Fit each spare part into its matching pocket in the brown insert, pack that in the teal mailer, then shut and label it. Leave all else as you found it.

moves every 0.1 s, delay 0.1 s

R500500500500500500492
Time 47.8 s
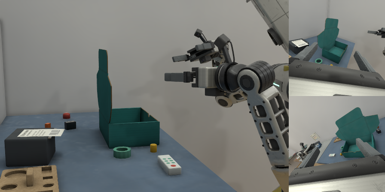C509 R537512569428507431438537569110e596564648 L526523476439507579579504561110e590585431

R502499498503499499500
R504496493508497498492
R505495490511496497500
R506495490511495496493
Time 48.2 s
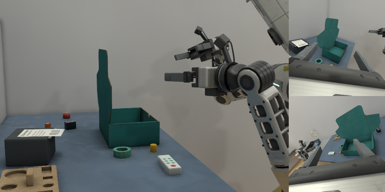C509 R539511567430515430436532570094e592558648 L526523476439507579579504561110e590585431

R506495491510495496500
R506495491510495497493
R506495491510495497500
R506495492510495497493
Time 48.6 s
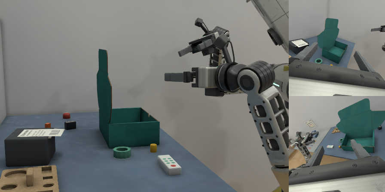C509 R542508563438531428432524569073e586549646 L526523476439507579579504561110e590585431

R506495492510495498500
R506496492511494498493
R506495492511494498500
R506495492510494498494
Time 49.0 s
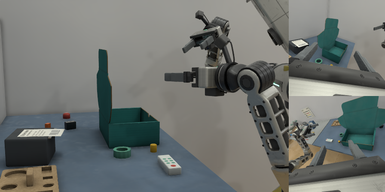C509 R544506559445544429427516567060e580540642 L526523476439507579579504561110e590585431

R506495492510495498500
R505495492510495498500
R506495492510494498500
R506495492510493498500
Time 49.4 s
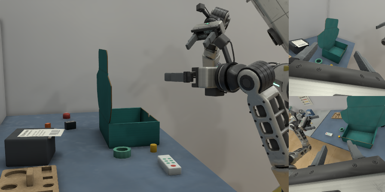C509 R547504556452556432422508562060e575532638 L526523476439507579579504561110e590585431

R506495492510493498500
R506495492510494498500
R506495493510494498500
R506495493510493498500
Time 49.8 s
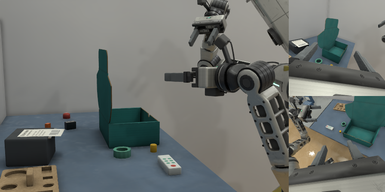C509 R549502553459566437417503556060e572524632 L526523476439507579579504561110e590585431

R505496494508494499500
hold
hold
R500500500
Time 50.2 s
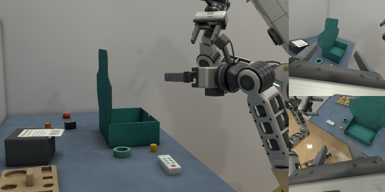C509 R550501552463571440414500552060e570520629 L526523476439507579579504561110e590585431

hold
B504500504
B514500516
B528501532
L499501499 B542502547
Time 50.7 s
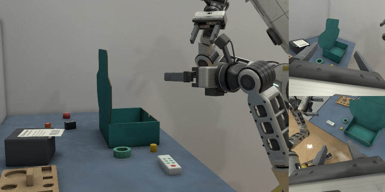C509 R546501549465570438413500549060e561520626 L524523473437507577577504563110e589585429

B553503558
L499501499 B559503566
R499500499 B562504569
R500500499500499500500 B562504569
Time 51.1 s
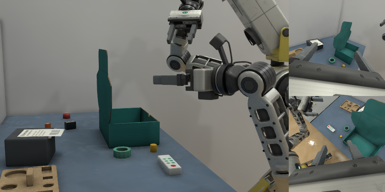C509 R522501533476571433406500533060e521520610 L514523454424507565565504576110e585585422

B558503565
B550503557
B539502545
B526501530
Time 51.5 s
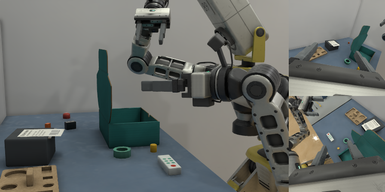C509 R498502510491571430401500513060e487520589 L506523431413507549549504587110e583585415

B512500514
R501499502500501500500 L500499502
hold
hold
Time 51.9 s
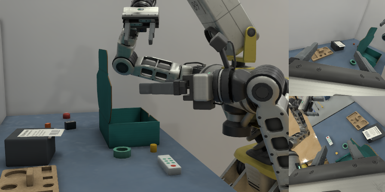C509 R496501507492571430401500511060e483520586 L505523428412507547547504588110e583585414

hold
hold
L498498503498496494497
L495496505495492489494
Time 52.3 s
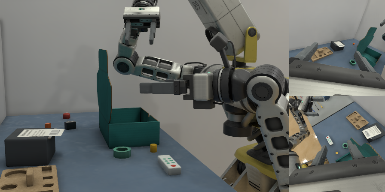C509 R496501507492571430401500512060e483520586 L505523429411510545545503589107e583583412

L494495506494490487500
L494497505495491488496
L493498504496491488500
L491499504496491488497
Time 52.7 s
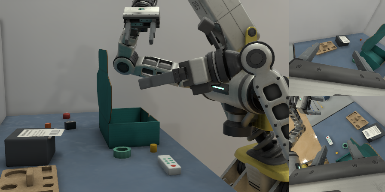C509 R496501507492571430401500512060e483520586 L502522431410530531533503594100e585568403

L490500504497490488500
L490501504498490488496
L489502504498491489500
L488503504498492489496
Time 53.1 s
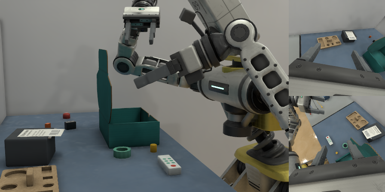C509 R496501507492571430401500512060e483520586 L497522433414548515519503598089e582553398

L487504505499492489500
L486505506499492489496
L485507506499492489500
L483509506500491489495
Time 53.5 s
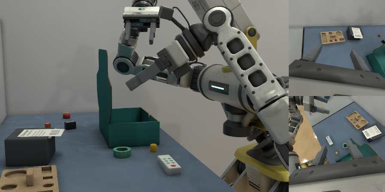C509 R496501507492571430401500512060e483520586 L492524435420560506509502600085e568547399

L481510506500491490500e471488509
L480512506500492490496e477485508
L479514505500493490500e478488509
L477516504501493491496e480491509
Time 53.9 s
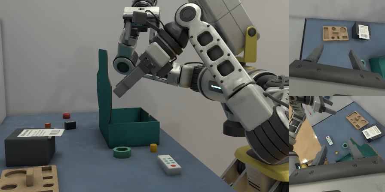C509 R496501507492571430401500512060e483520586 L482530438432573496495501600072e557541403

L476517503501493492500e482493509
L477517501501494493500e481498511
L477518500501495494500e481502512
L476521500501495495500e484505511
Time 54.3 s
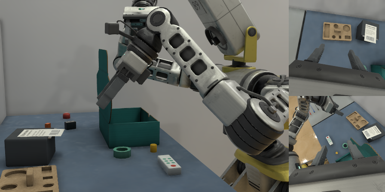C509 R496501507492571430401500512060e483520586 L472538438440580491487501599072e549540408

L476519499501495496500e486502510
L477519498501495496497
L476520497501496496500
L475521497501497497500
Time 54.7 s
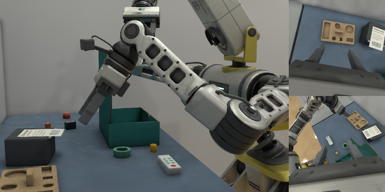C509 R496501507492571430401500512060e483520586 L463545437446583489481500598069e543541412

L474522496500496498500
L472523496500496498500
L471524495501496498500
L471525495501496499500
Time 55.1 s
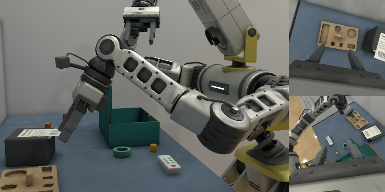C509 R496501507492571430401500512060e483520586 L451555436449585487475500597069e537543418

L471525495500497499500
L472523495500497500500
L482515497
hold
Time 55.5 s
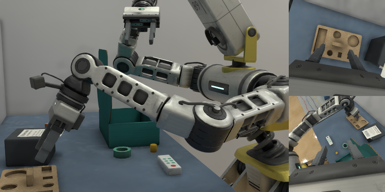C509 R496501507492571430401500512060e483520586 L440564434451586485471500596069e532544424

hold
hold
L494507498500501500491
L488514497500501500486
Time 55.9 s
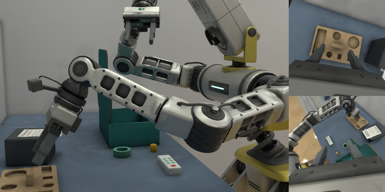C509 R496501507492571430401500512060e483520586 L440565433450586485472500596069e532544424

L488518498
L492517499
L496517499
L499515500
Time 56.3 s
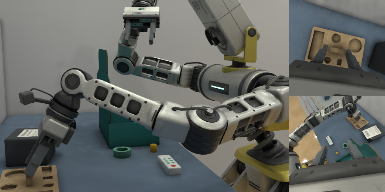C509 R496501507492571430401500512060e483520586 L436573433450586485472500596055e530547426

L500509500
L500503500500500500497
L500500500500500500497
L500500500500500500460
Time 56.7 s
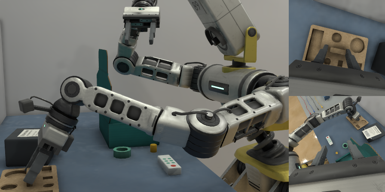C509 R496501507492571430401500512060e483520586 L436575433450586486472500596044e531548426

L500500500500500500460
L501500500500500500490
L501500500500500500490
L500500500500500500490
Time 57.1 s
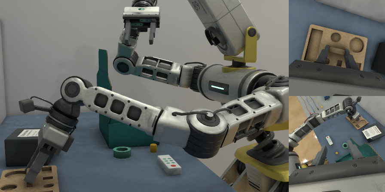C509 R496501507492571430401500512060e483520586 L436575433450586485472500596044e531548426

hold
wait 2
L500488500
L502477501
L509470503500499500500
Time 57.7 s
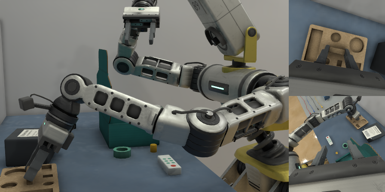C509 R496501507492571430401500512060e483520586 L436570433450586486472500596044e530546426

L516471505500498500500
L523473506500498500500
L527478508500497499500
L527482508
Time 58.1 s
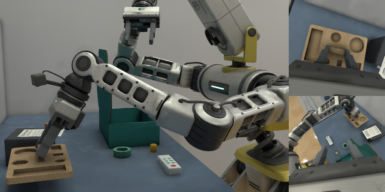C509 R496501507492571430401500512060e483520586 L445559435451586484469500595044e533543422

L526485508500498500500
L527487508500498500500
L527489508
L527491508
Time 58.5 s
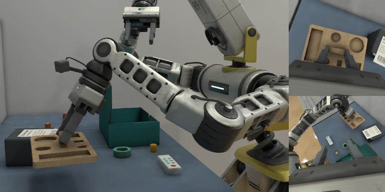C509 R496501507492571430401500512060e483520586 L456553439451585482466500594044e538542417

L527494508501499500500
L527497508e513497488
L526499507500500499500e513491488
L524500507e515490487
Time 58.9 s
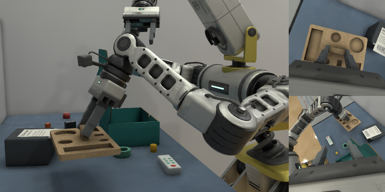C509 R496501507492571430401500512060e483520586 L468552442451586482466500594044e543541412

L522502507e515490488
L521503508e514491489
L520504508e511494492
L519504507e510494492
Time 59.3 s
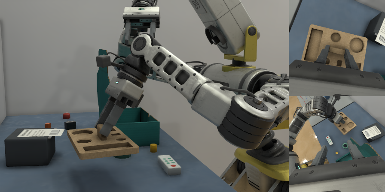C509 R496502507492571430401500512060e483520586 L477553445451586483466500594044e549538408

L519502506500499500500e510491494
L519505504e511497493
L517508501e511501493
L514514497500502500500
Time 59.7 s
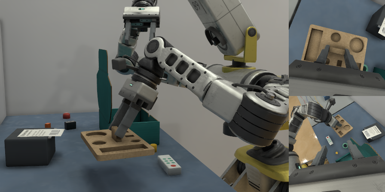C509 R496501507492571430401500512060e483520586 L485555447452586482465500594044e553536405

L511518494500504500500
L508521491500505499500
L504522490500506499500
L502526492500505500500
